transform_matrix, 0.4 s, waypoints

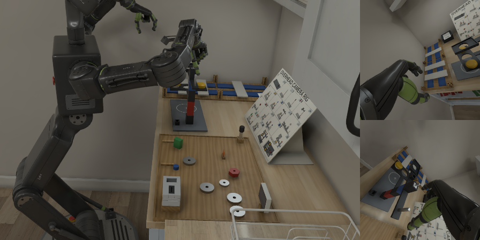R 500 -59 1191, 31 -5 -95, 32 94 6, 71, tips 15 -12 123, 15 105 124, 6 43 75, -10 40 66, -22 39 59. L 372 379 1247, 17 2 -99, -98 -8 -17, 60, tips 15 -10 124, 24 -84 126, 6 -85 126, -10 -40 66, -21 -39 59. Base. Camera 5 -1378 1667, 28 84 -46, 96 -28 5
right matrix: -0.892 0.324 0.314 0.500 0.325 0.944 -0.052 -0.059 -0.314 0.056 -0.948 1.191; gripper: 0.071; thumb: 0.015 -0.012 0.123; index: 0.015 0.105 0.124; middle: 0.006 0.043 0.075; ring: -0.010 0.040 0.066; little: -0.022 0.039 0.059
left matrix: 0.081 -0.982 0.171 0.372 -0.997 -0.080 0.017 0.379 -0.003 -0.172 -0.985 1.247; gripper: 0.060; thumb: 0.015 -0.010 0.124; index: 0.024 -0.084 0.126; middle: 0.006 -0.085 0.126; ring: -0.010 -0.040 0.066; little: -0.021 -0.039 0.059
base: 0.000 0.000 0.000

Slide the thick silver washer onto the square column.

right matrix: -0.850 0.450 0.275 0.499 0.446 0.891 -0.082 -0.109 -0.282 0.053 -0.958 1.177; gripper: 0.047; thumb: 0.015 0.003 0.124; index: 0.015 0.084 0.116; little: -0.021 0.039 0.059
left matrix: 0.081 -0.982 0.171 0.373 -0.997 -0.079 0.018 0.379 -0.004 -0.172 -0.985 1.247; gripper: 0.059; index: 0.024 -0.085 0.126
